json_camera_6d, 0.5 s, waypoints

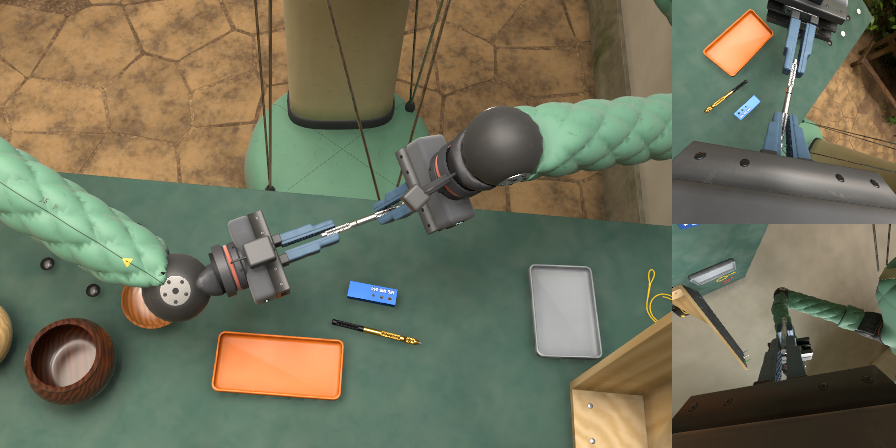R -11 13 947, 93 -33 16, -36 -91 20, 8. L 68 -17 950, -56 33 76, -35 -92 14, 8. Camera 1840, 2 -43 -90
{"right": {"position": [-0.011, 0.013, 0.947], "rotation": [-0.079, 0.248, 0.966, -0.360, -0.910, 0.204], "gripper": 0.008}, "left": {"position": [0.068, -0.017, 0.950], "rotation": [-0.746, 0.184, -0.640, -0.352, -0.925, 0.145], "gripper": 0.008}}

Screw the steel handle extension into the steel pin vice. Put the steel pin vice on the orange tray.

{"right": {"position": [-0.011, 0.012, 0.947], "rotation": [-0.360, -0.724, 0.588, -0.077, -0.605, -0.793], "gripper": 0.005}, "left": {"position": [0.068, -0.018, 0.950], "rotation": [-0.750, 0.177, -0.637, -0.344, -0.928, 0.147], "gripper": 0.000}}
